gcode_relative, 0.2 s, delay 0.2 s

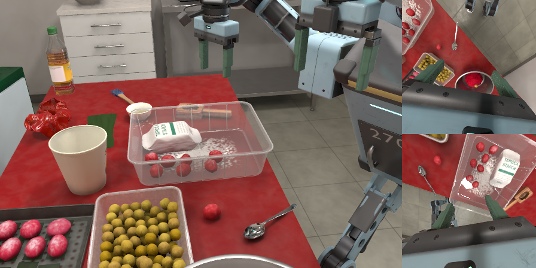R 368 -407 315, 2 0 -100, 1 -100 0, 73. L 429 -51 417, 0 0 -100, 0 100 0, 110. Camera 989 284 656, -55 -67 -50, -76 65 -2

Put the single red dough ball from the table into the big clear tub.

T1 G91 G1 X16.1 Y23.1 Z-30.2 A-0.2 B-3.1 C2.1 S64.4
